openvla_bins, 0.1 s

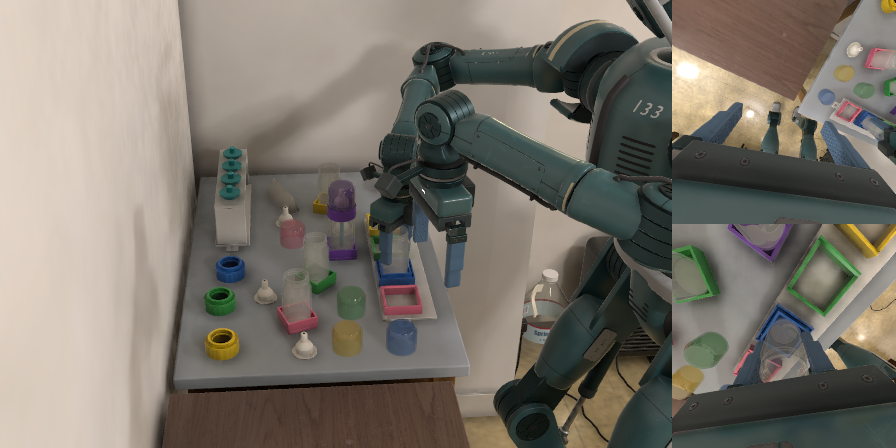R 112 52 1679, 0 86 51, 63 -40 67, 50. L 140 43 1246, 0 86 51, -28 -49 83, 110. Base. Camera 962, 0 -86 -51

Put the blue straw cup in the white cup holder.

128 128 128 128 128 128 93 128 128 128 128 128 128 255 128 128 128
